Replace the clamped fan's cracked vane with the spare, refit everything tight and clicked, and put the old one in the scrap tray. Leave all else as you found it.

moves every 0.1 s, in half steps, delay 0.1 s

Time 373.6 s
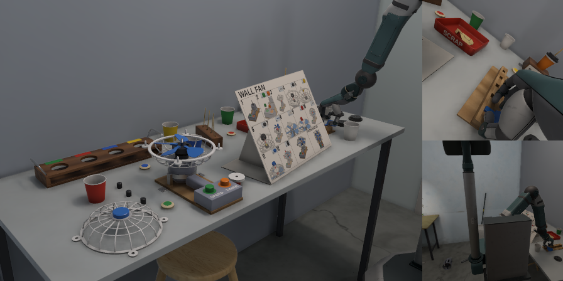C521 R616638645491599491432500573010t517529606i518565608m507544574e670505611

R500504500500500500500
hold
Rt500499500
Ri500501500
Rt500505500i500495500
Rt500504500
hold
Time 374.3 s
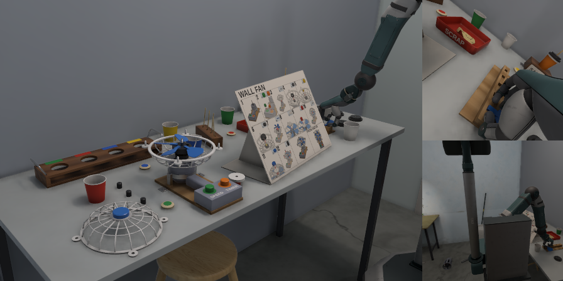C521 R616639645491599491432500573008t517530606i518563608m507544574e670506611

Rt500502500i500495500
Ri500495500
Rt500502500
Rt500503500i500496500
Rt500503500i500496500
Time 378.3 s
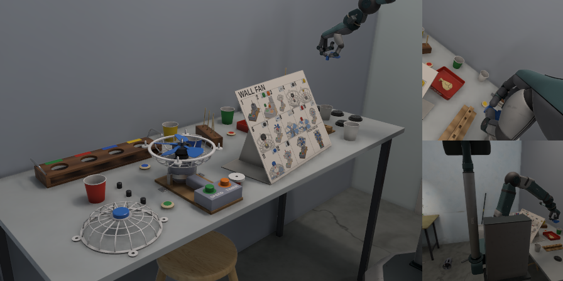C521 R611569649491599491432500573000t518535607i519555608m507544563e702482586

hold
hold
hold
B501500500
B506500500
B512500501
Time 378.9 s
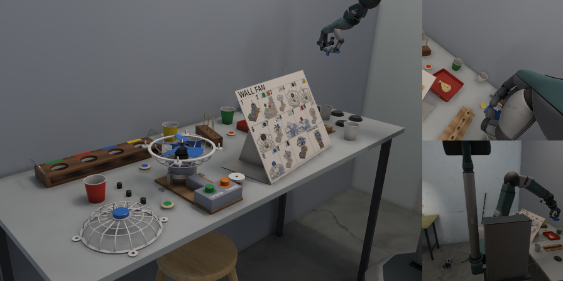C521 R610567649491599491432500573000t518535607i519555608m507544563e702482585

B519500503
B525500504
B531500505
B536500506
B541500506
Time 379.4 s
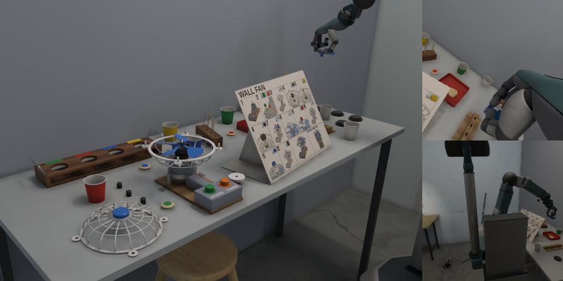C521 R600567640491599491431500572000t518535607i519555608m507544563e691482576

B547500506
R498500499 B551501507
B556501507
B560500505
B563500505
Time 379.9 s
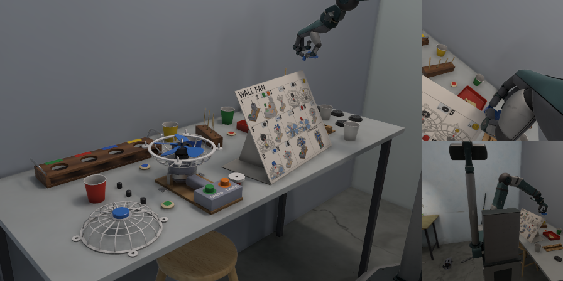C521 R578567618491599491429500571000t518535607i519555608m507544563e670482555

B566501508
B569501509
B571501507
B571501507
B573501507
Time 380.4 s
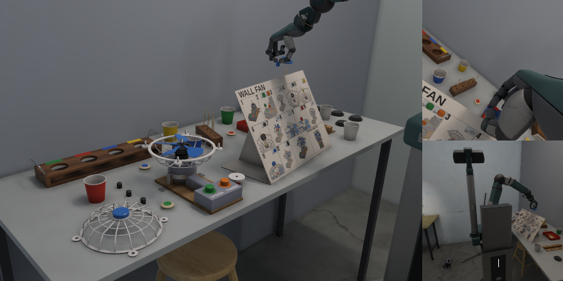C521 R550567588491599491427500569000t518535607i519555608m507544563e643482528

R500500500 B573500507
B572500507
B572501509
B571501509
B569500507
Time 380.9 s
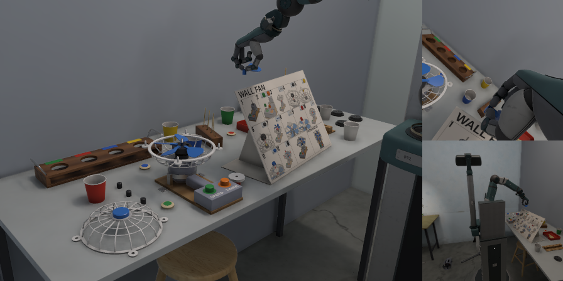C521 R520567556492599490425500566000t518535607i519555608m507544563e616482499

B566500506
B563501508
B560501507
B556500505
Rt500506497m500501499 B551500504
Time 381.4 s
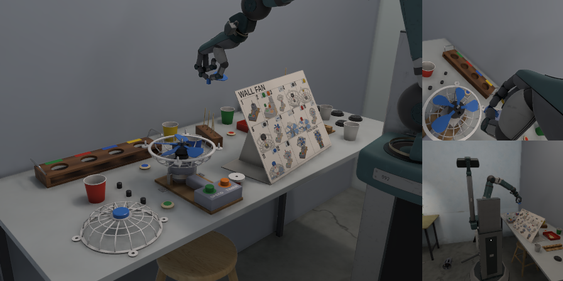C521 R495567527492599490423500564000t518535607i519555608m507544563e593482473

B546500506
B541500505
B536500504
B531500504
B525500503
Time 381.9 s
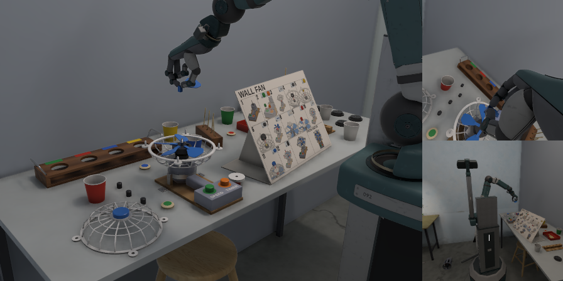C521 R479567507492599490422500563000t518535607i519555608m507545562e578482456

B518500502
B511500502
B506500501
B503500494
B506500481
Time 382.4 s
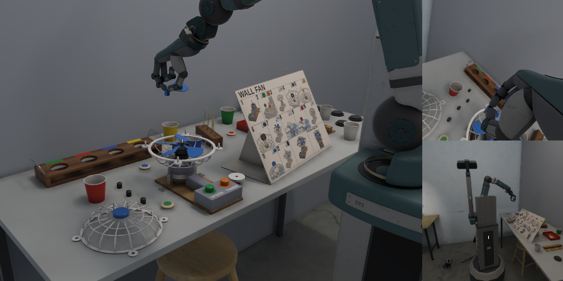C521 R474567501492599490422500563000t518535607i519555608m507545562e575482451

B511500464
R497500500 B516499449
B519499438
R500500503 B521499434
R502500501 B522499433
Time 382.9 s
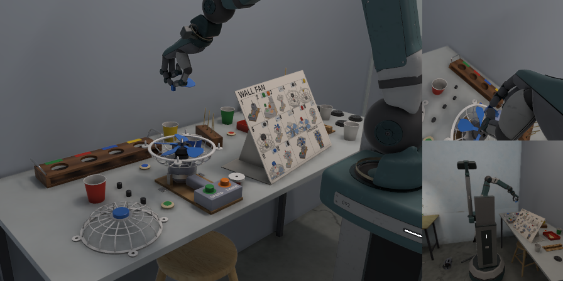C521 R479567517490599492434500575000t518535607i519555608m507545562e569482451

B520499437
B517499446
R502500501 B513499458
B509500474
R498500499
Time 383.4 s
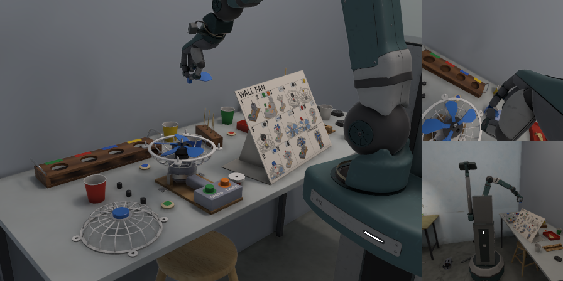C521 R488567534489599494450500587000t518535607i519555608m507545562e563482451

hold
hold
R501500498
hold
hold
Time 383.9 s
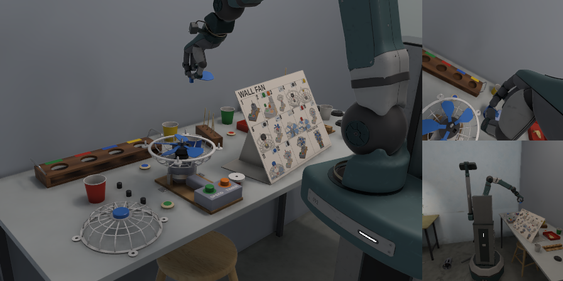C521 R488567534489599494451500587000t518535607i519555608m507545562e563482451

hold
R498516499
R498536499499502502500
R496560500497504503500
R496578500497506503500
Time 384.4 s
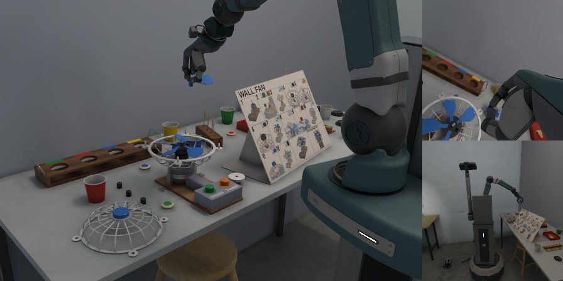C521 R488573534488599493452500588000t518535607i519555608m507545562e561483454

R494590498497506503500
R494594498497506503500
R496594498497506503500
R496590500497506503500
R496580498
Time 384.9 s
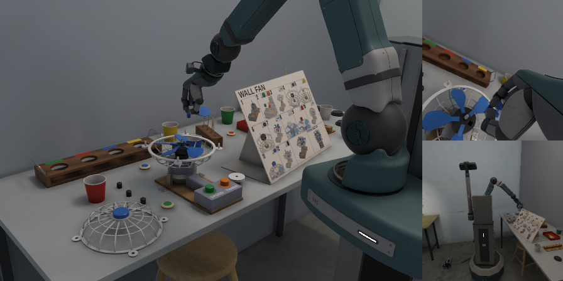C521 R486597534485598490456502590000t518535607i519555608m507545562e551488465

R498566499499502502500
R500546500
R500532500
R500516500
hold
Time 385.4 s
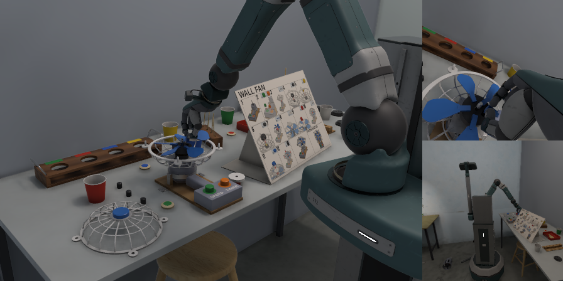C521 R486611534484598489458503591000t518535607i519555608m507545562e546493471

hold
hold
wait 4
R500502500497500497500
R500504500496498494500
R500506500
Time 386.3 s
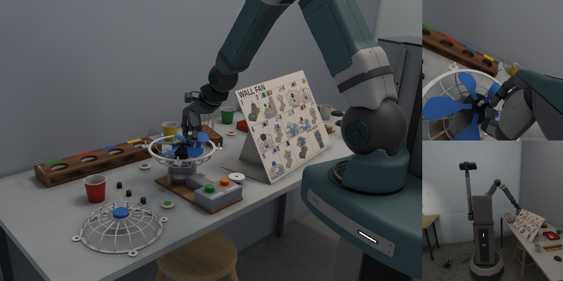C521 R486612533486598488457505590000t518535607i519555608m507545562e546493471

R500506500
R500504500
R501504503
R501506503
R500506500
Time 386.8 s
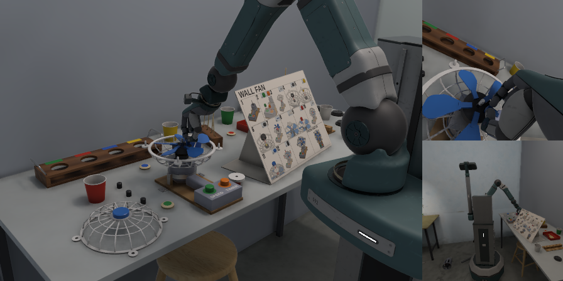C521 R486613534486598488457505590000t518535607i519555608m507545562e545494472

hold
hold
hold
R500500500
hold
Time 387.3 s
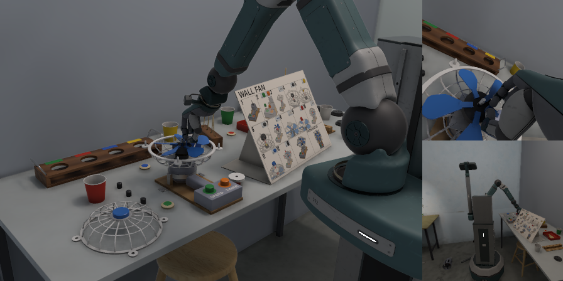C521 R486614534486598488457505590000t518535606i519555608m507545562e545494472

hold
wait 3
R500504500
R500508500
R500510500
R500508500
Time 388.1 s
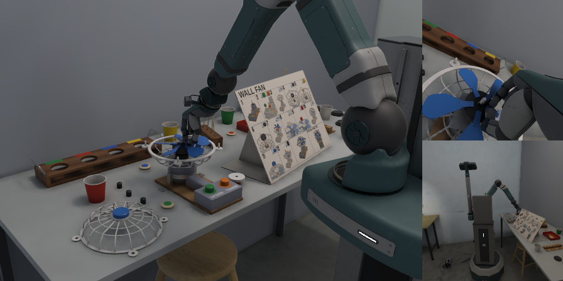C521 R486615534486598488457505590000t518535606i519555608m507545562e544495473

hold
R501502498
hold
hold
Rt500505497i501496498
Rt500502499i500498499
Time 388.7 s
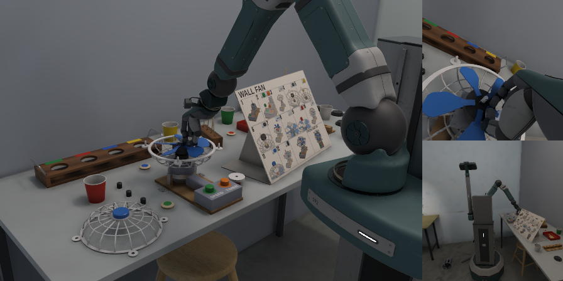C521 R486616534486598488457505590000t518535606i519555608m507545562e544495473

Rt500499500i500501500
Rt500496501i499503500
Rt500494501i499506500
Rt500494500i499510500m500499505
Rt500498499i499510499m500498507
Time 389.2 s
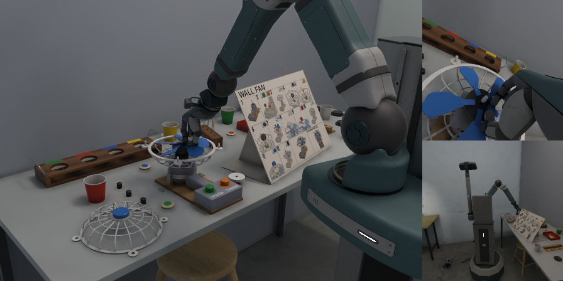C521 R486616534486598488457505590008t518530607i518560608m507545563e544495473

Ri499508499m500498508
Rm499500506
Ri500499500m499500505
Ri500497501
R500498500m500500502
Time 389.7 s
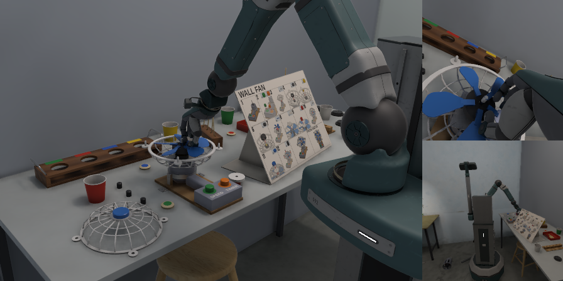C521 R486616534486598488457505590010t518530606i517567607m506543573e544495473

R500494500
R500482500i500498500
R500468500
R504454500503494497500i500499500
R510452498507488494500
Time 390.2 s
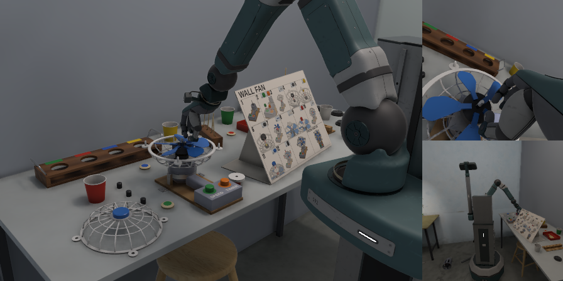C521 R486609534487599488455505589009t518530606i518564608m506543574e547492470

R514462497510482491500
R517476496514478488500
R517484496513480490500
R514490497510482491500
R512496498508486492500
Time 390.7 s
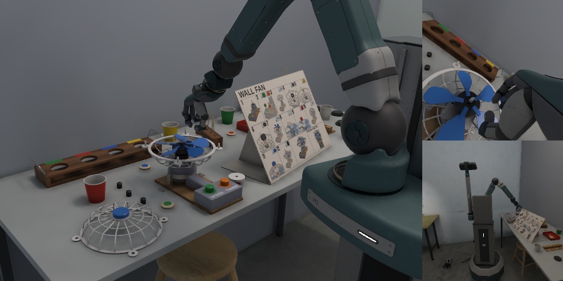C521 R490603533496600497442500581009t518530606i518564608m506543574e551489465

R507502499505492493500
R503502499502496496500
hold
R500502500500500500500
hold
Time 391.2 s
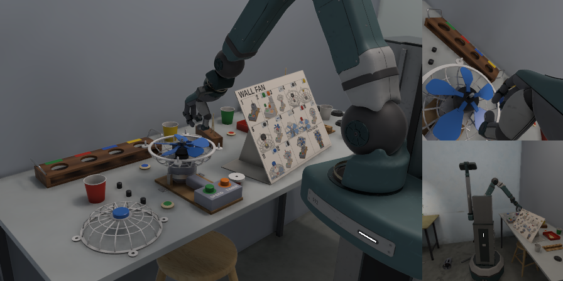C521 R492603533500600500437500578009t518530606i518564608m506543574e552488465

hold
Rt500497505i499504506
Rt500486514i497516515
Rt501474518i497531516
Rt499465513i499535509
Rt500471505
